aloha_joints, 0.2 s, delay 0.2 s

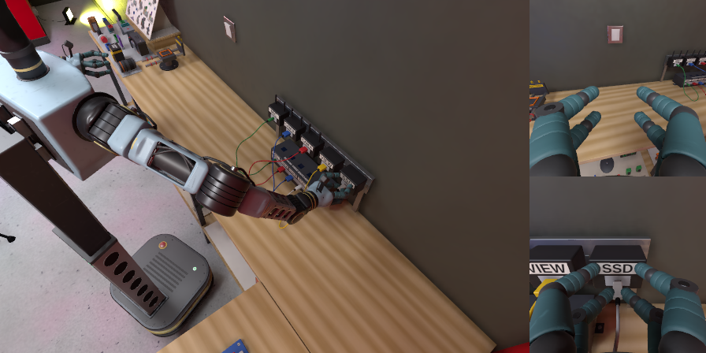R joints 24 84 -77 74 -72 -40 -94, 474 -657 1037, 92 -34 -22, -34 -94 0, 41, tips 19 -29 131, 19 28 131, -19 11 131, -19 -11 132. L joints -11 124 -55 124 75 60 96, 394 363 1169, 83 -52 -21, -53 -85 0, 44, tips 19 30 131, 19 -30 131, -19 -30 131, -19 30 131. Torso joints 886. Base. Camera -163 -792 1852, 51 35 -79, 56 -83 0
[-0.187, 2.160, -0.958, 2.162, 1.308, 1.052, 1.678, 0.40, 0.019, 0.030, 0.131, 0.019, -0.030, 0.131, -0.019, -0.030, 0.131, -0.019, 0.030, 0.131, 0.414, 1.458, -1.347, 1.293, -1.262, -0.695, -1.642, 0.36, 0.019, -0.029, 0.131, 0.019, 0.028, 0.131, -0.019, 0.011, 0.131, -0.019, -0.011, 0.132, 0.886, 0.000, 0.000, 0.000]

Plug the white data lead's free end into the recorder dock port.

[-0.188, 2.158, -0.952, 2.162, 1.311, 1.044, 1.678, 0.40, 0.019, 0.031, 0.131, 0.019, -0.031, 0.131, -0.019, -0.030, 0.131, -0.019, 0.030, 0.131, 0.439, 1.412, -1.330, 1.221, -1.298, -0.655, -1.620, 0.36, 0.019, -0.029, 0.132, 0.019, 0.028, 0.131, -0.019, -0.040, 0.082, -0.019, 0.040, 0.082, 0.886, 0.000, 0.000, 0.000]
